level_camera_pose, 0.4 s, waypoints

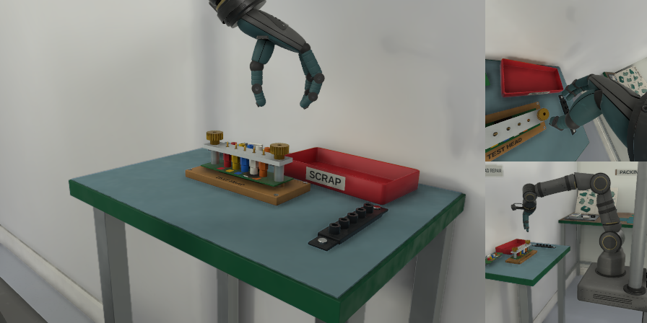R 53 71 562, 0 100 -1, 99 0 -15, 46, tips 13 11 105, 20 70 106, 5 69 105. Base. Camera 206, 0 27 96, 100 0 0
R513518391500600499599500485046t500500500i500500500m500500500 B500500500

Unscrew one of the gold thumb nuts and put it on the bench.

R513521391500600500581500442037t500504500i501494499m500495500
